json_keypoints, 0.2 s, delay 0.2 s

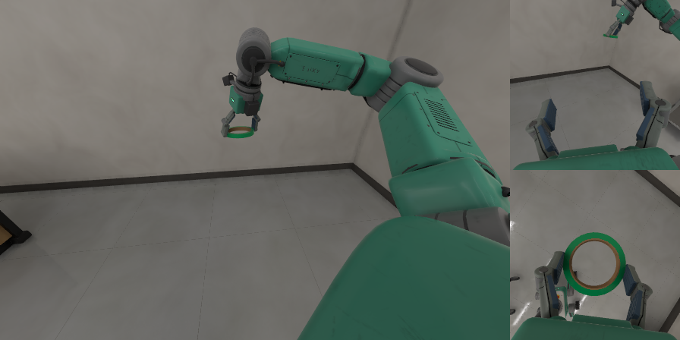R 510 -396 394, 41 -11 -91, -26 -97 0, 89. L 439 114 351, 28 -94 -18, -87 -33 37, 116. Base. Head -45 32. Camera 108 -66 570, 60 -60 -53, -70 -71 0
{"right": {"points": [461.6, -383.5, 502.9, 524.3, -344.0, 394.0, 496.3, -448.9, 394.0]}, "left": {"points": [405.7, 227.1, 372.3, 380.4, 91.5, 376.4, 498.4, 136.3, 325.6]}, "base": [0.0, 0.0, 0.000], "head": [-0.778, 0.551]}

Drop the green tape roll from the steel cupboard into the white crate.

{"right": {"points": [460.3, -382.6, 503.6, 520.9, -352.2, 394.9, 497.8, -439.0, 394.8]}, "left": {"points": [404.8, 227.9, 372.7, 379.5, 92.3, 376.7, 497.5, 137.0, 326.1]}, "base": [106.7, -8.4, 0.070], "head": [-0.776, 0.551]}
